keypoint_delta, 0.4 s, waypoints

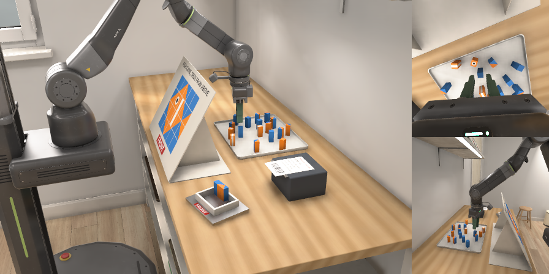R 97 570 1347, 1 100 0, 1 0 100, 26. Base. Camera 650, -1 43 90, 100 3 0

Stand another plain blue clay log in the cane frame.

R501527500498500499499500499 B500500500
